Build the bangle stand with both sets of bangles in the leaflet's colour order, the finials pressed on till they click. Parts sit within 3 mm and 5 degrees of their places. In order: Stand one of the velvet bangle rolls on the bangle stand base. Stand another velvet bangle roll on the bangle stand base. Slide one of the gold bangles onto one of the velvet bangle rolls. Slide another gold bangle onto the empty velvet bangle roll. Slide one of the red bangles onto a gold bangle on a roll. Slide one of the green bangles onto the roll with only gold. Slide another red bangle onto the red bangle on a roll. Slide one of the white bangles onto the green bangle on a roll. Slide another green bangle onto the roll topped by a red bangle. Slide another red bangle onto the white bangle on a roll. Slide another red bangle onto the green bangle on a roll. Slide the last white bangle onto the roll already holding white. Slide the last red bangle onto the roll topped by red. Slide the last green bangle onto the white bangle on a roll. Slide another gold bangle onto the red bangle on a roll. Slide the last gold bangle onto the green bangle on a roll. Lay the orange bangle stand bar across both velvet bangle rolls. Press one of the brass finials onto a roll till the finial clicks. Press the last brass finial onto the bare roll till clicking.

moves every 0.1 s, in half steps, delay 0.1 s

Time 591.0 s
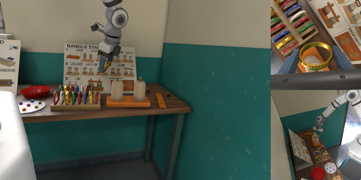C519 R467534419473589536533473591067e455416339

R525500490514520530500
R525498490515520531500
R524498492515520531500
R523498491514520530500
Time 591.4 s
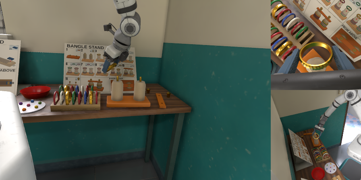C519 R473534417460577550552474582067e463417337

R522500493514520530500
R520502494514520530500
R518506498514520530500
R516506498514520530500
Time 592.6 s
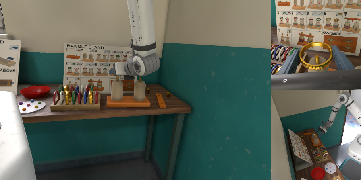C519 R482537416453532583587500549067e485433341

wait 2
R500500500
R499502502
R497518505
R493536510
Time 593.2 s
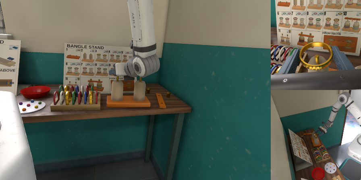C519 R482538416453531582587500550067e485433341

R495548511
R496554507
R499562502
R500568500
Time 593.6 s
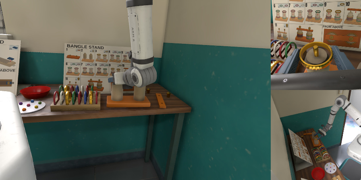C519 R481549418453531582587500550067e488441347

R500572500
R500572500
R500560500
R500542500
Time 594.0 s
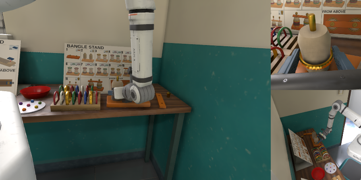C519 R481564418453531582587500550067e493454352

R498520499
hold
R501500498
hold
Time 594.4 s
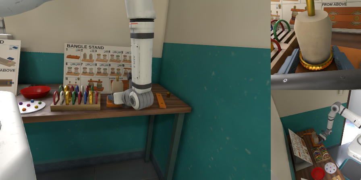C519 R481568418453531582587500550067e495459354

R500500500
hold
R498498499500500500510
hold
R500500500
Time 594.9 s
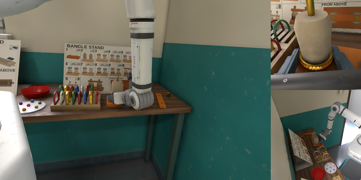C519 R481568418453531582587500550067e495459354

hold
hold
hold
R504488493
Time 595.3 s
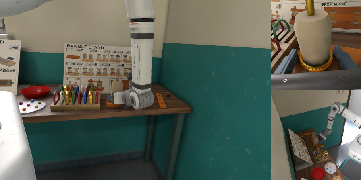C519 R481568418453531582587500550077e495459354

R509468482
R517444470
R523424458
R521416457497494493500
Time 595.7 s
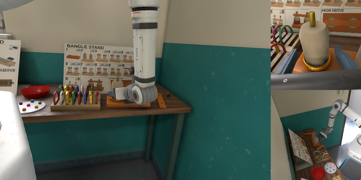C519 R484560413453531582587500550077e495453350

R511420464492488483500
R501434477489482473500
R495448485486480470500
R490462489486480470500
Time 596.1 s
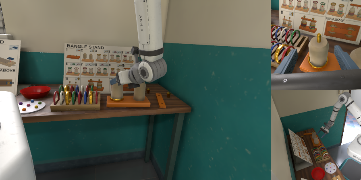C519 R486544406451543576581491558077e490435339

R484472492486480470500
R480482494486480470500
R476490496486480470500
R471500497485480471500
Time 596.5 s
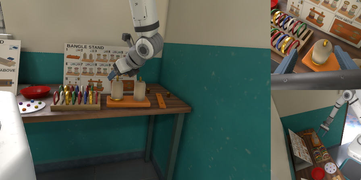C519 R482539405453561563568480570077e479423334

R468508498486480470500
R465514499486480470500
R465514499486480470500
R464514500486480470500
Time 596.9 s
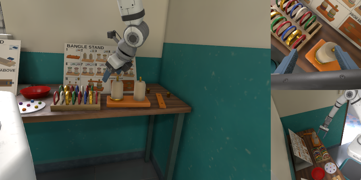C519 R475541404460577550552474582077e469418334

R464514500486480470500
R467514500486480470500
R467514500486480470500
R467514500485480471500
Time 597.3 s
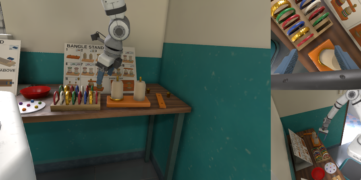C519 R468544404473589536533473591077e460415336

R468512498485480471500
R471512497486482470500
R472514499486480470500
R474516500486480470500
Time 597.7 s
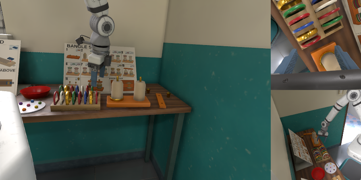C519 R461547404489597524513478597077e451415338

R479518499486480470500
R482520498486480470500
R485520497486480470500
R488520497486482470500
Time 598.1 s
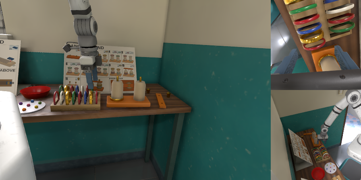C519 R456551404508599514494487599077e443416343

R489520498486482470500
R491516499490484475500
R494512501493488481500
R498506499495494490500
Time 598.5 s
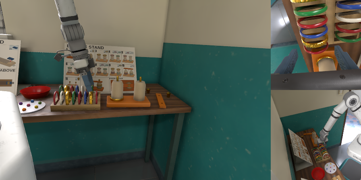C519 R454555404527596508480498598077e436420349

R498502499498498496500
hold
hold
hold
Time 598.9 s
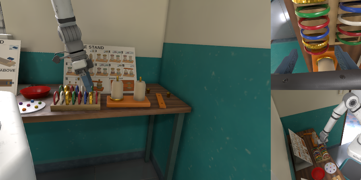C519 R454555404530595507479500598077e434421350

R500516500
R500532500
R500544500
R498548499
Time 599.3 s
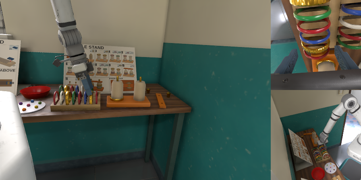C519 R454560404530595507479500598077e435423352

R499542497
R500530500
R500518500
R500510500
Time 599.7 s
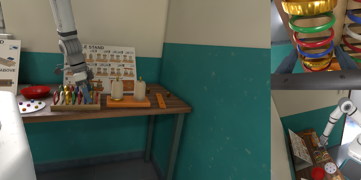C519 R453568404530595507479500598077e435428358

hold
R500500500
R500500500501500498486
hold
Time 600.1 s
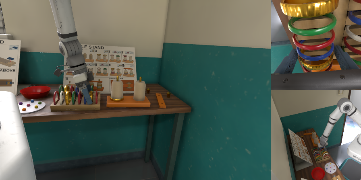C519 R453569404530595507479500598077e435429359

hold
hold
hold
hold
R499496497
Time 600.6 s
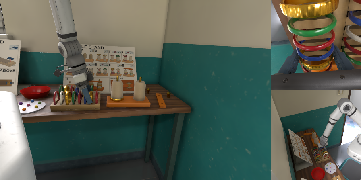C519 R453569404530595507479500598067e435429359

R499476497
R500452500
R500424500
R502408501499500502500
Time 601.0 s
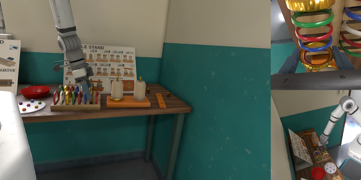C519 R453562403530595507479499598067e434426356

R511408502501504513500
R521420501504508524500
R529438503504512531500
R531452504504512534500
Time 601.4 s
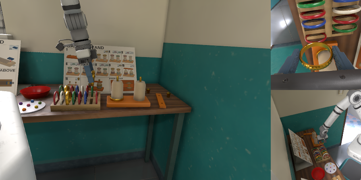C519 R456543404519598508483496598067e437415342

R535464509504512534500
R539470509506512535500
R543476511506514535500
R546482513506514535500
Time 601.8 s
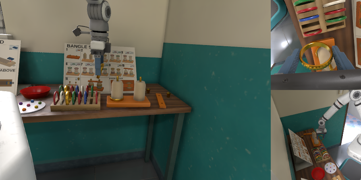C519 R464536405494599511494489599067e447412336

R552490515506512535500
R556496517506512535500
R556498517506512535500
R557498518506514535500
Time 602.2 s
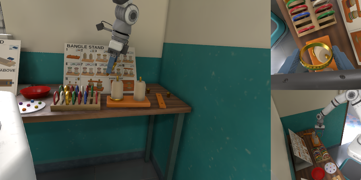C519 R476534409470594516507485599067e459416337

R558498517506514535500
R558498517506512535500
R556500517506512535500
R553500518506514535500
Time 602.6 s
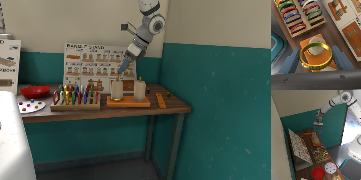C519 R488533412449582524520485597067e473425341

R548502517507514533500
R547502516507514533500
R542504516506512535500
R538506515506512535500
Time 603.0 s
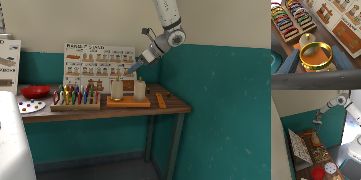C519 R499534416432566533534488593067e486436343

R533508515506514535500
R532508514506514535500
R528508511505512532500
R524508511505512529500
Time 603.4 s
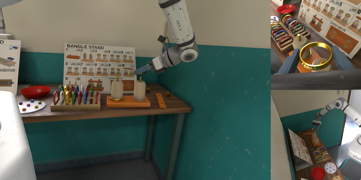C519 R506535419421545542544494589067e497450345

R518506509504510524500
R513506506503506517500
R505504503502504508500
hold
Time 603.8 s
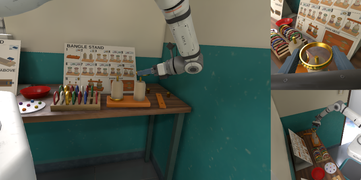C519 R510537421418532547550500587067e503459346

R498498499500500500500
hold
R500504500
R493518503
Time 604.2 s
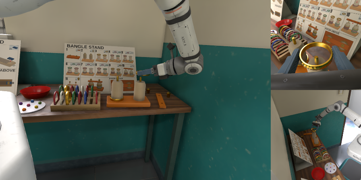C519 R510537421418531548550500586067e503460346

R488536504
R486550503
R492556502
R496562502
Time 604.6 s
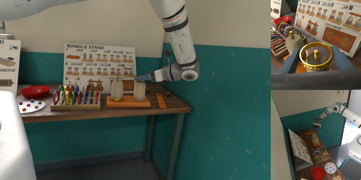C519 R508545421418531548550500587067e504464348

R497568501
R498574499
R500572500
R500560500
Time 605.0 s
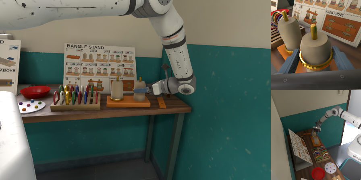C519 R507561422418531548550500587067e506475350

R500542500
R500522500
hold
hold
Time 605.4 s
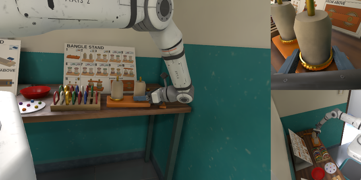C519 R507568422418531548550500586067e507483351

hold
R500498500500500500510
hold
hold
hold
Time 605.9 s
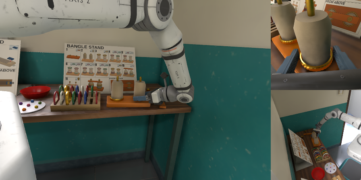C519 R507568422418531548550500586076e507483351

R505490496
R517472489
R528448483
R537426476
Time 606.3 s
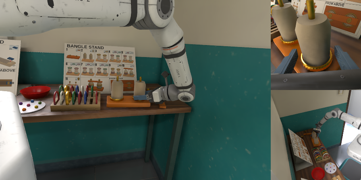C519 R509566421418531548550500586077e508481350

R536416474499498494500
R525418476498492482500
R508430481496488473500
R492444487495488468500
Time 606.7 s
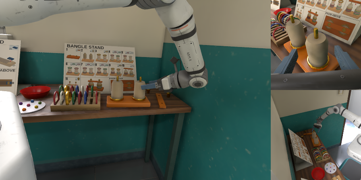C519 R516549416419537546548497588077e508468345

R479456489494488465500
R469466489494486465500
R460476488494486465500
R454482489494486465500
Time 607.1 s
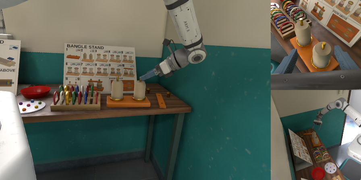C519 R512539413427558537539490592077e499449343

R444488490494486465500
R437496490494486465500
R434500491494488465500
R434500491494488465500
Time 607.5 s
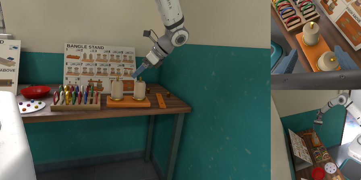C519 R501537411441576528526485595077e485434342

R433498489494486465500
R434498491493486467500
R434498491493488467500
R436500492494488465500
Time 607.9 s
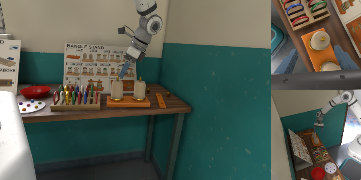C519 R486537409461590520513484598077e470422340

R439504491494486465500
R443508492494486465500
R448518492494488465500
R452526493494488465500
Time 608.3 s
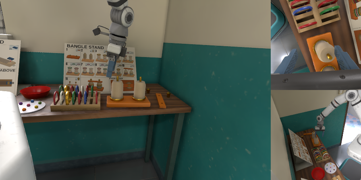C519 R473538407484598513499487599077e456416338

R459534493494488465500
R467542493494488465500
R473548494493488467500
R474550495495488468500
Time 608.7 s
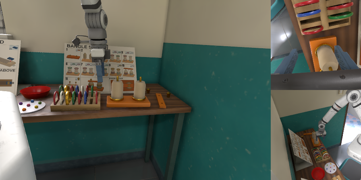C519 R464545406509599508488493599077e445416342

R481544497496490473500
R486532496497492479500
R494518498499496487500
hold
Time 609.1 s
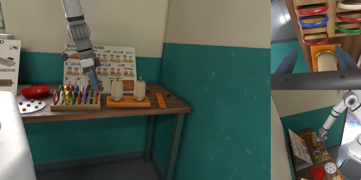C519 R460554405528596506479500598077e438421350

R500500500
hold
hold
R500516500
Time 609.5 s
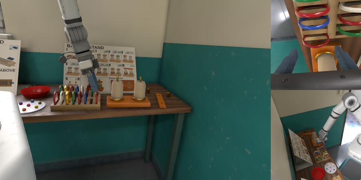C519 R459555405530595507479500598077e438421350

R500532500
R500546500
R500548500
R500542500
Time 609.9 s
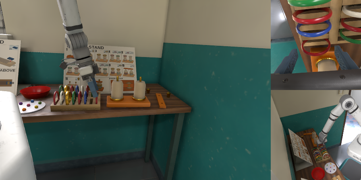C519 R459563405530595506479500598077e438425354

R500532500
R500518500
R500510500
hold
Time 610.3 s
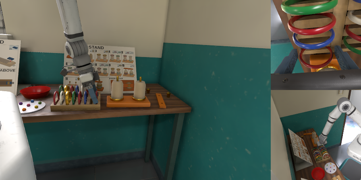C519 R459569405530595507479500598077e438430359

hold
hold
R501500498500498500486
hold
R500498500500500500500
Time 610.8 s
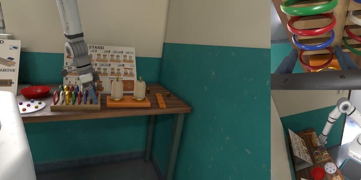C519 R459569405530595507478500598077e438430360

hold
hold
R500500500
R500488500
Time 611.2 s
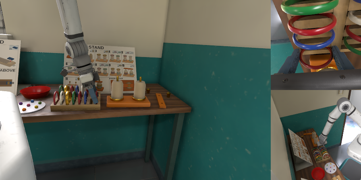C519 R459569405530595507478500598067e438430359

R500464500
R500434500
R501410498
R503404499503504507500
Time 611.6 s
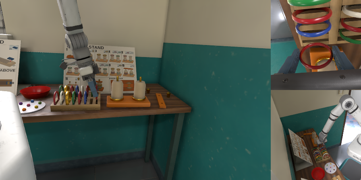C519 R459559405530595507478500598067e438425355

R506416499508512517500
R511434498510518525500
R511448498512520529500
R512460500514520530500
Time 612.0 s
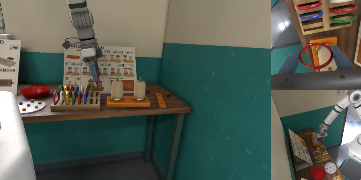C519 R461542405517598510488492599067e440414341

R512468500514518530500
R515474503514518530500
R516478505514520530500
R517486507514520530500
